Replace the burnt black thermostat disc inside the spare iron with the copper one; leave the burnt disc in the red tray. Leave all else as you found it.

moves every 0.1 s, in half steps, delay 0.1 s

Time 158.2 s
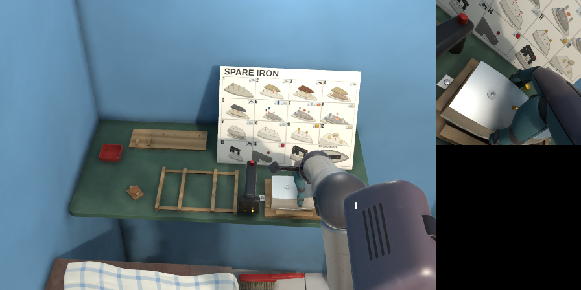C543 R558785506500600499505501600083t515499625i524598625m506596625r490540561l479540556e556684406

Rr500501497l500501498
hold
R500496500
R500494500r499501499l500501498
R500490500
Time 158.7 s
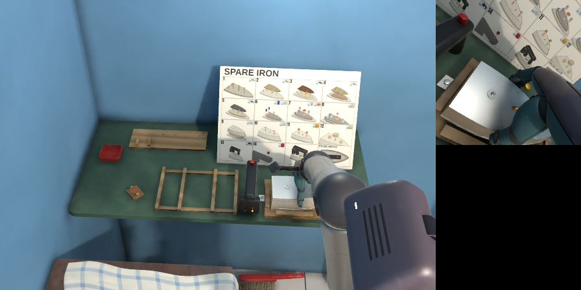C543 R558785506500600499505501600083t515499625i524598625m506596625r491540558l479541553e556684406

R501486499
R501486499t502535498r500501499
R503486500
R501488499
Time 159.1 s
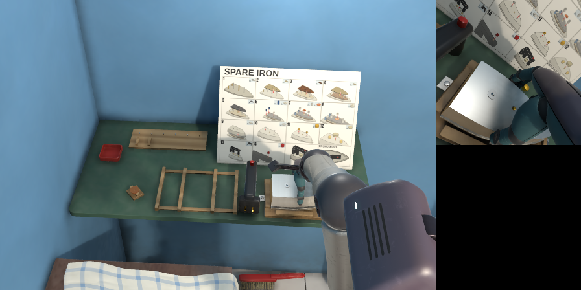C543 R558784506500600500505500600083t514499625i524598625m506596625r490541557l478541551e556684405

Rr500502499
hold
hold
hold
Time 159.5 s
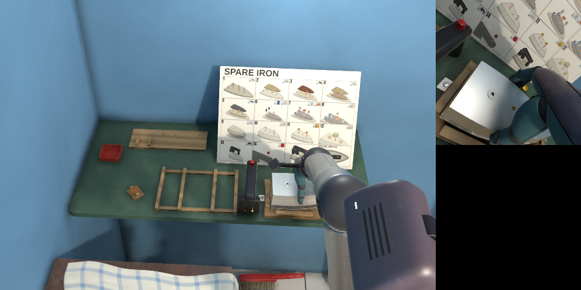C543 R558782506500600499505501600083t515499625i524598625m506596625r490543556l478542551e557683404

R501482501
R501464501e507498480
R503448500e514496472
R499442499
R490434499
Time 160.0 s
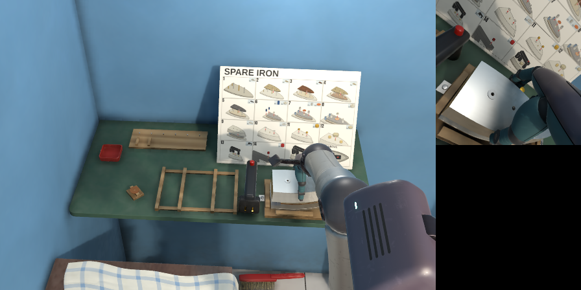C543 R558778506500600500505500600083t515499625i524598625m506596625r490543556l478542551e558683402

R473430503
R434434508
R393446512501500499500
R356466517
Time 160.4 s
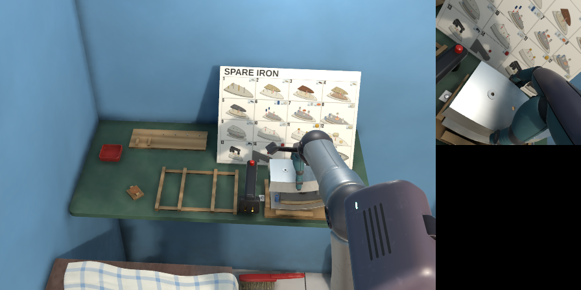C543 R554768507499600500505500600083t515499625i524598625m506596625r490543556l478542551e559683397

R337482518500502497500
R330494519
R328500518
R328502518
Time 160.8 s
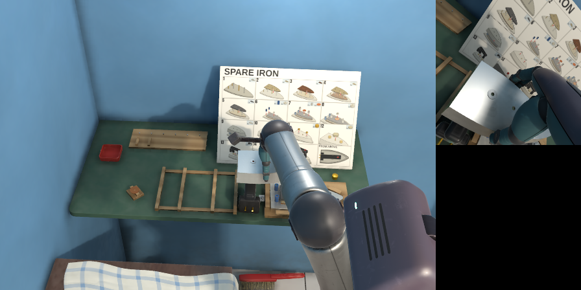C543 R529763509501600500506500600083t515499625i524598625m506596625r490543556l478542551e542688397

R328502518500502500500
R330506519
R335514519
R361538515500500500500
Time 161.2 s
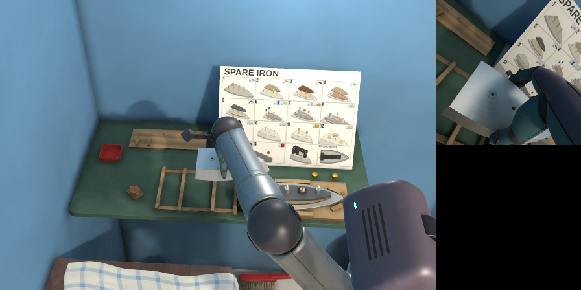C543 R501763513502600500507500600083t515499625i524598625m506596625r490543556l478542551e524697401

R393562512e428568527
R435592506
R468606503
R490598499
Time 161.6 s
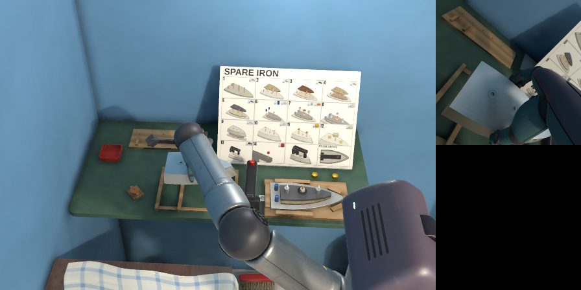C543 R481772515503600500507500600083t515499625i524598625m506596625r490543556l478542551e512708405

R501574499
R503544500
hold
hold
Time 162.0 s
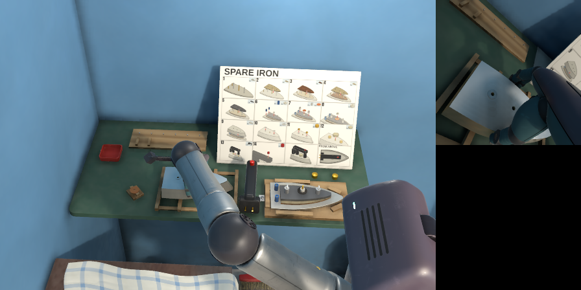C543 R479786515502600500507500600083t515499625i524598625m506596625r490543556l478542551e508713406

hold
Rt502526500i499485502m500488500
Rt501509501i500495501m500496500
Rt500499500i500501500m500501500
Rt500497500i500503500m500503500
Rt500496500i500505500m500505500
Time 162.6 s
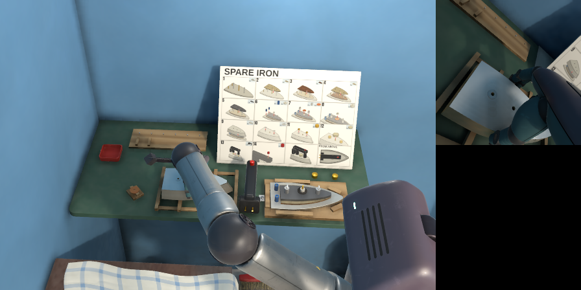C543 R479787515502600499507500600086t515497624i524599625m506597625r490543556l478542551e508713406

Rt500491498i500507499m500510500r500498504l500500503
Ri500504499m500508500r500499503l500499503
Rt500495499m500504500r500498507l501498506
Rr500499504l500499503
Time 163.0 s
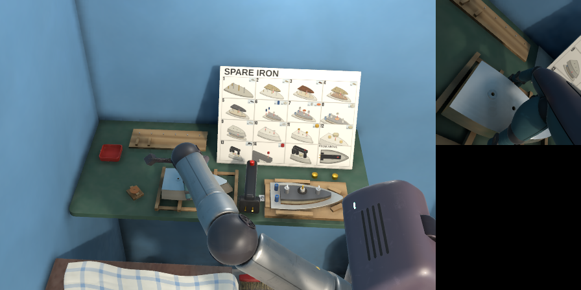C543 R479787515502600500507500600096t515489623i524606624m506606625r490542558l478541553e508713406

Rr500500504l500500503
Rr500500502l500500502
Rr500500502
R503494500r500500502
R503476500r500500502l500500501
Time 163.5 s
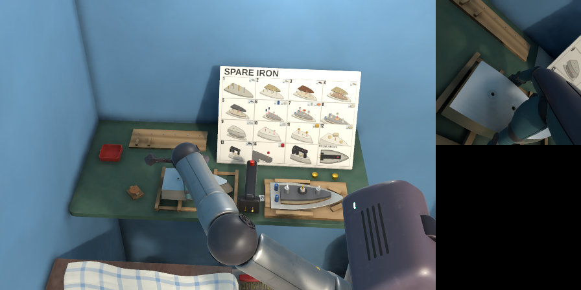C543 R479787515502600500507500600096t515488623i524605624m506606625r490541564l478540558e508713406

R503454500r500499501
R503438500r500499501
R503436500l501499501
R503452500
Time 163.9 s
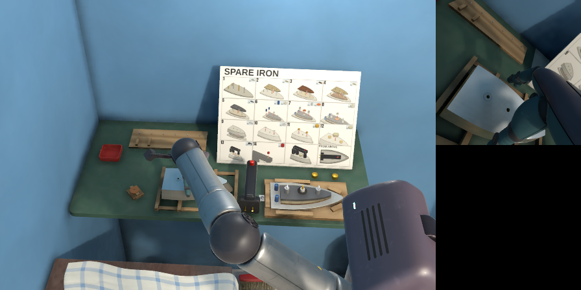C543 R479781515502600500507500600096t515488623i524605624m506606625r490540566l478540559e509711406

hold
hold
hold
hold
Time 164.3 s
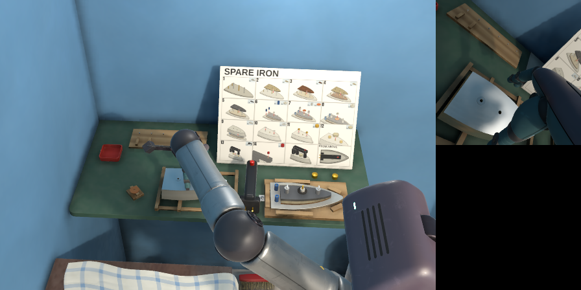C543 R479776515502600500507500600096t515488623i524605624m506606625r490540566l479539560e511710406

hold
Ri498501500m500493500
Ri496501500m499470495
Ri493500499m499446475
Ri493500500m500448459
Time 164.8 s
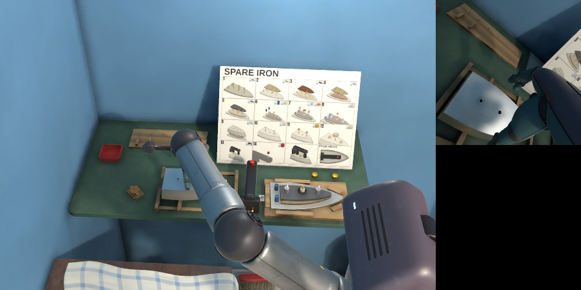C543 R479776515502600500507500600087t515488623i520605624m506575619r490540566l479539560e511709406

Rm501468456
hold
hold
Rm500500496
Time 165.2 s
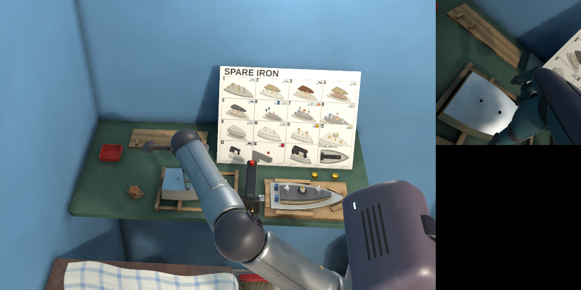C543 R479776515502600500507500600072t515488623i515605624m506544577r490540566l479539560e511709406

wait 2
R503488500
R504476498t501505501i500490502
R510470498500498500500t501511502i500482498
R521470497500494500500t500513501i499483496
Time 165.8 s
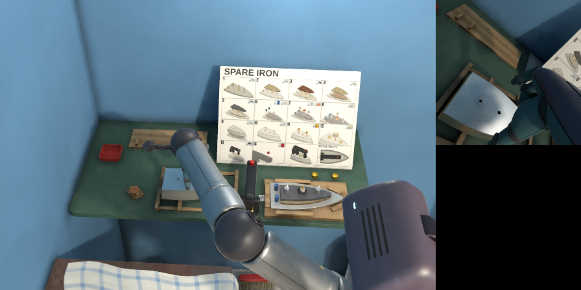C543 R479774515502600500507500600070t515489623i515604624m506544574r490540566l479539560e511709406

R541476496500488500500t500512498i500487488
R561482495500482500500t500510493i501488485
R582488493500476503500t500511486i502489488
R596494489500472503500t500511485i501490494
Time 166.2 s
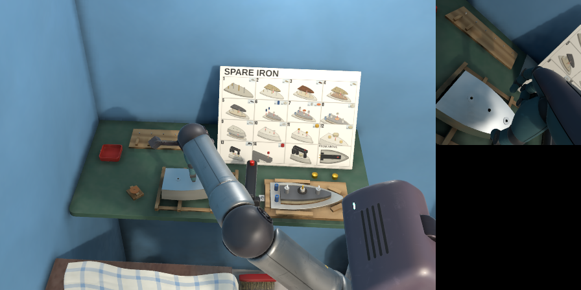C543 R484770514502600500501500600042t515505622i515581614m506544574r490540566l479539560e516704405

R604498488500468503500t501512488i501491498e595434499
R607502488501468501500t501512494i500492500
R607502488501468501500t501510498
R607504488501468501500t501509499i500498500
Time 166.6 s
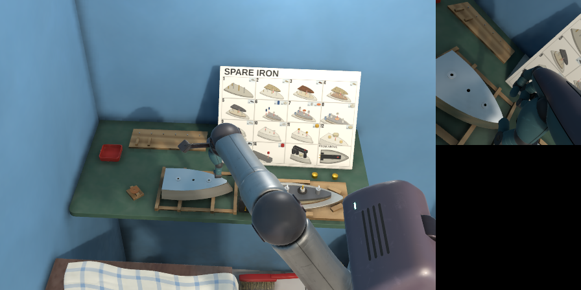C543 R502770513501600500483500598020t517521607i517568608m506544574r490540566l479539560e535691405

R608502490501466501500t500501499i501496498m500500499r500500499l500500499
R608504490501466501500t500498500i500497500m500499500r499500500l500501500
R607502488501466501500t500501500m500500501l500501500
R608502487501468501500m500500501r500500501l500500501
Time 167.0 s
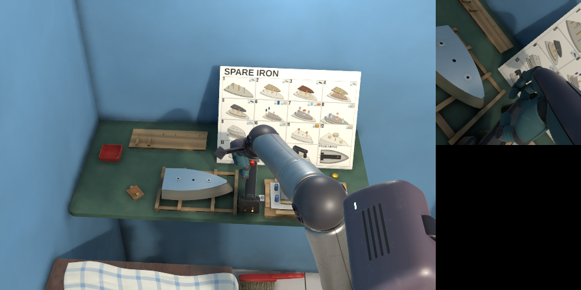C543 R519771511500600501464499593014t517524606i518565607m506543574r490540566l479539559e553685407

R607502488503468503500t501504500
R607502488503466503500t501503499i501496498m500500499r500500499l500500499
R607502488501466501500t501509497i502491496m500500497r500500497l500500497
R607504488501466501500t500501500i500501500m500501500r500500499l501500500
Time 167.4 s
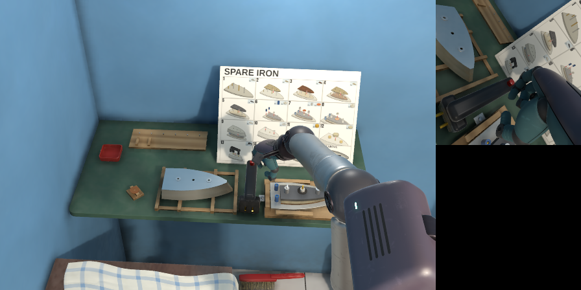C543 R536771509498600502448497585009t518529606i518563607m506543574r490540566l478539559e564683408

R606508487503466500500m500500501r500500501
R601514489503468500500
R587522489503472500500
R570530493501478501500
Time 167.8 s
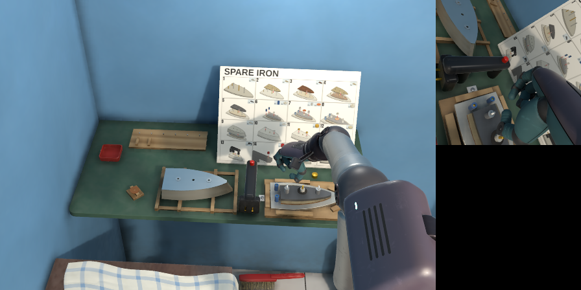C543 R551773508497600502435496576009t518530606i518564608m506543574r490540566l479539560e566683409

R546534493
R528534496500492500500
R513524498
hold
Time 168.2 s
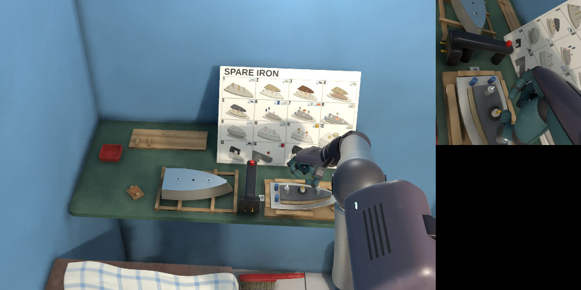C543 R560778507496600503428495569010t518529606i518565608m506543574r490540566l479539560e565684415

hold
hold
hold
R501514499
R500530497e485506519
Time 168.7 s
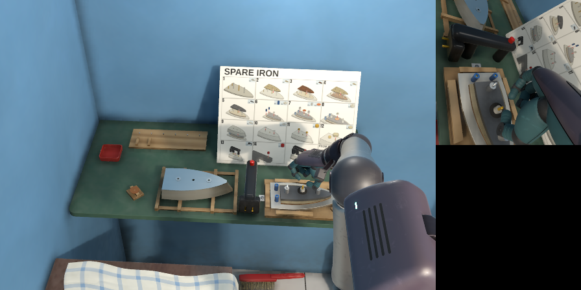C543 R560779507497600503427496569010t518529606i518565608m506543574r490540566l479539560e564684416

R500542497
R500542497
R501530499
hold
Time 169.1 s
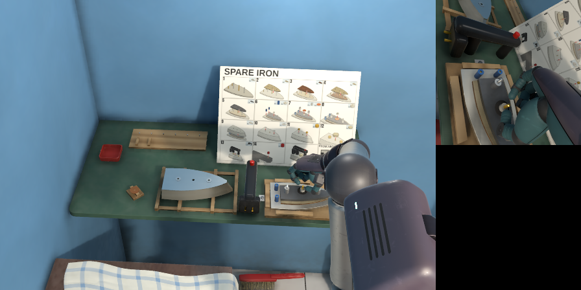C543 R560786507497600503427496569010t518529606i518565608m506543574r490540566l479539560e562685421

hold
Rt500505500i500495500
R501500499
hold
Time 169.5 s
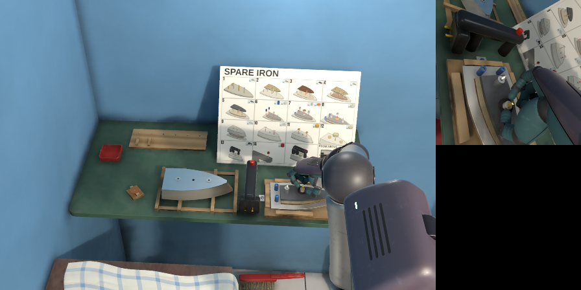C543 R560787507497600503427496569009t518530606i518564608m506543574r490540566l479539560e562685421

Ri501495500
Rt500498500i500499500
Rt500499499i500498499m500500499r500500499l500500499
Rt501502498i501497497m500500497r500500497l500500497
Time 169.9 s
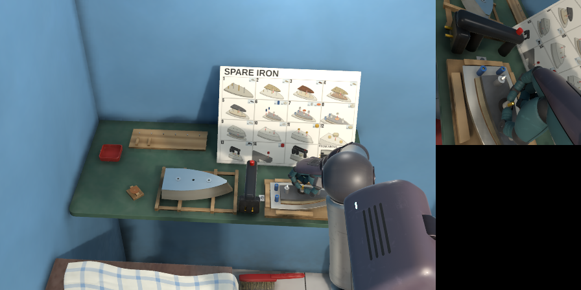C543 R560787507497600503427496569003t517533606i518559608m506543574r490540566l479539560e562685421

hold
Rt500504499i501495499m500500497r500500497
Ri500496499m500500497r500500497l501501497
Rm500500497
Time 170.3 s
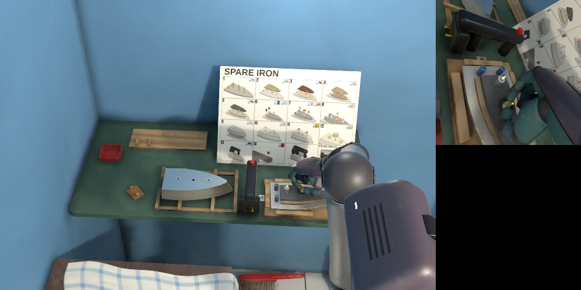C543 R560787507497600503427496569002t518534605i519558607m506543571r490540563l479539557e562685421

Rt500504499i500495498m500500497r500500497
Ri501495498m500500497r500500497l500500498
Rm500500497l500500498
Rm500500497r500501497l500500498
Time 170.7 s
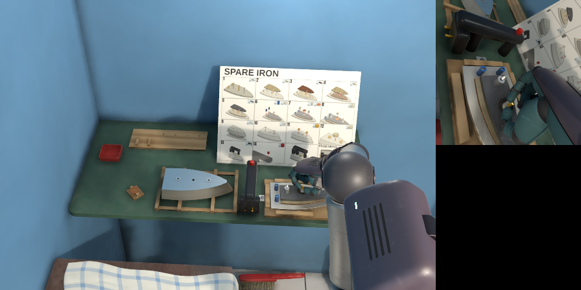C543 R560787507497600503427496569002t518534606i518558608m506543567r490540560l479540554e562685421

hold
Rm500501498l500501498
R501494499
R501478499r499501499
R501456499
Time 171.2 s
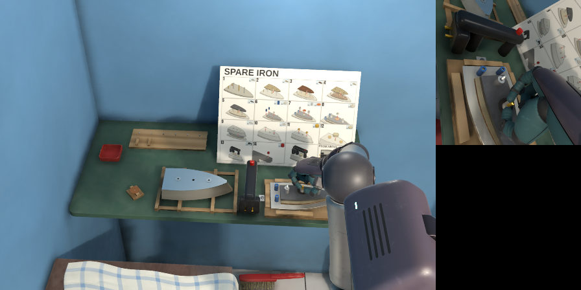C543 R560786507497600503427496569002t518534606i518558608m506544564r490541557l478541551e562685421

R504436498
R519422503500508500500m500501499r500502499l500501500
R550418513500524500500
R589426526500542500500
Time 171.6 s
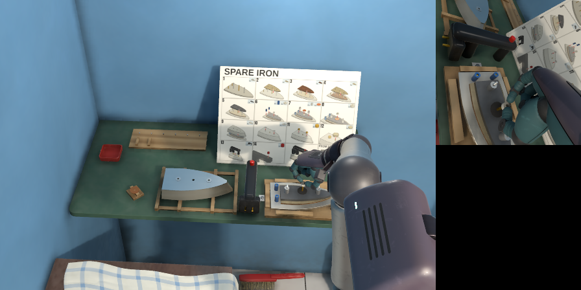C543 R561778507497600503428496569002t518534606i519558608m506545563r490542556l478541551e564684416

R627448538500560500500
R653474545500572500500
R664500547500580500500
R654528544500574500500e478518566
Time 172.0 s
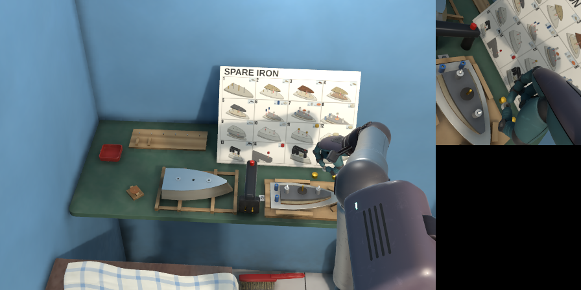C543 R578769512498600503450496587002t518534606i519557608m506545563r490543556l478542551e566683414

R622560534501558499500e480524579
R582594522501540499500e486528584
R544624510e496530585
R520630502
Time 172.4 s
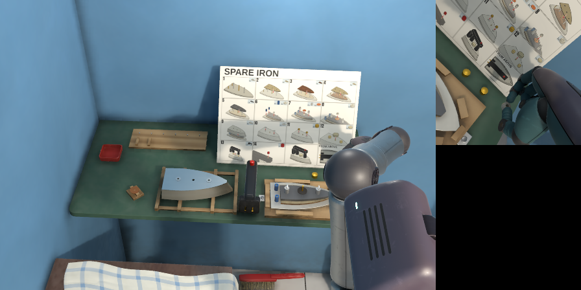C543 R600779519499600504485496599002t518534606i519557608m506545563r490543556l478542551e563688429

R507612498
R503578497
hold
R500518497
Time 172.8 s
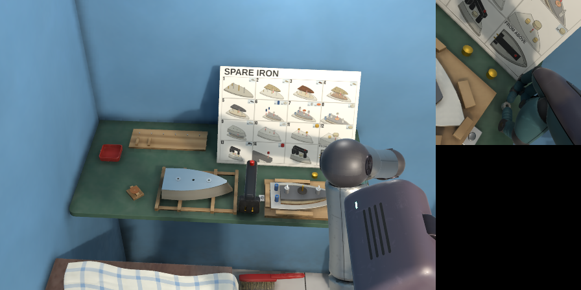C543 R602795519499600504488496599002t518534606i519557608m506545563r490543556l478542551e564691437

hold
hold
hold
R500500500
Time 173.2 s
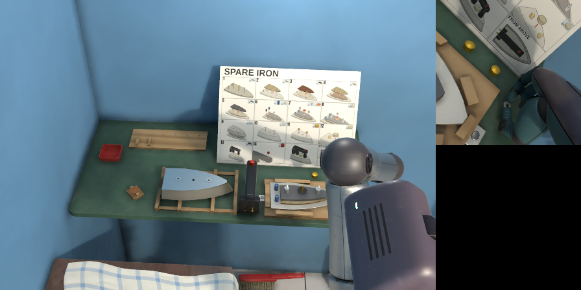C543 R602797519499600505488495599002t518534606i519558607m506545563r490543556l478542551e565691438

hold
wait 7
Rt500502499i500498499
Rt500501500i500499500
Rt500498500i500502500
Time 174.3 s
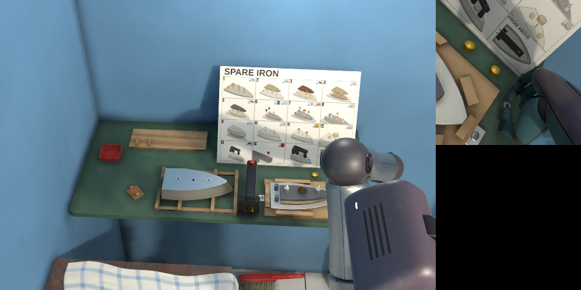C543 R602796519499600504488496599002t518534606i519558608m506545563r490543556l478542551e564691438

Rt500495502i500504500
Rt500495501i500505500
R501498499t500497500i499505500m500499503r500498502l500499502
Rm500498507r500499504
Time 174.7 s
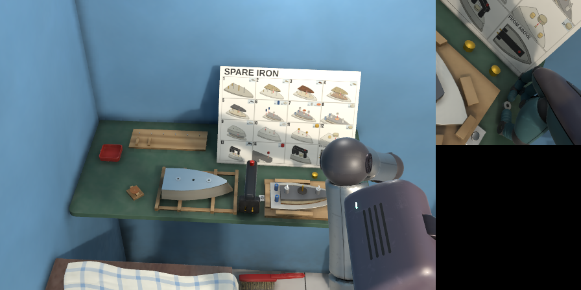C543 R602797519499600504488496599008t517530607i518561608m506545563r490543556l478542551e564692438

Rm500498507r500498507l501498506
R500486497m500499507l501499503
R500460497m500500505r500500504l501498504
R496426496t499493500i499507500r500500502l501499503
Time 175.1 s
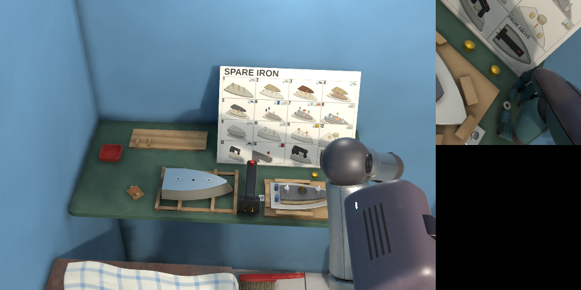C543 R602796519499600504488496599009t518529606i518564608m506543570r490541562l478540556e564691438

R490394496500496500500r500500502
R467386489500486500500m500500501r500500502l500500502
R431398478500468500500r500500502
R393428466500448500500r500499501l500500501
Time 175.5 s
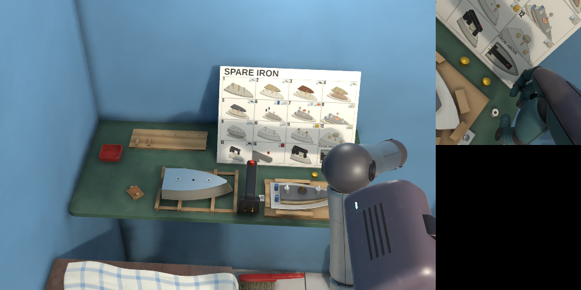C543 R599780519499600504483496599020t517523606i517571608m506543574r490541565l479539559e564686425

R362458457500432500500r500499501
R346486453499424501500
R342508452499424501500
R362526457499432501500
